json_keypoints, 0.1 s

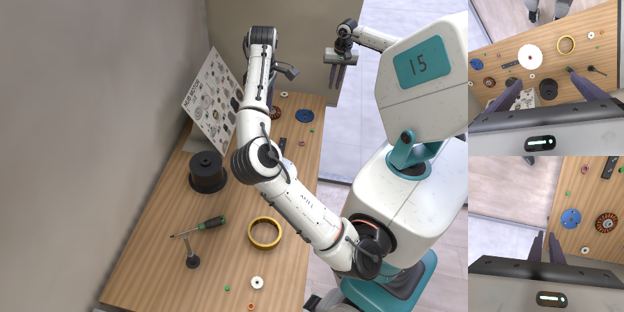R 524 -496 162, 0 1 -100, 84 55 0, 16. L 460 81 392, 0 0 -100, -34 94 0, 128. Base. Camera 10 631 1052, 47 -46 -75, -73 -69 -4
{"right": {"points": [523.6, -497.1, 282.0, 508.7, -506.2, 161.9, 538.6, -486.7, 162.0]}, "left": {"points": [459.8, 80.8, 512.0, 434.5, 150.2, 391.8, 485.3, 11.2, 392.1]}, "base": [0.0, 0.0, 0.000]}

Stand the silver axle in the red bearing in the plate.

{"right": {"points": [523.6, -496.7, 282.7, 508.8, -506.0, 162.6, 538.8, -486.6, 162.7]}, "left": {"points": [459.5, 81.1, 511.9, 434.3, 150.5, 391.9, 485.0, 11.5, 392.0]}, "base": [30.8, 1.4, 0.092]}
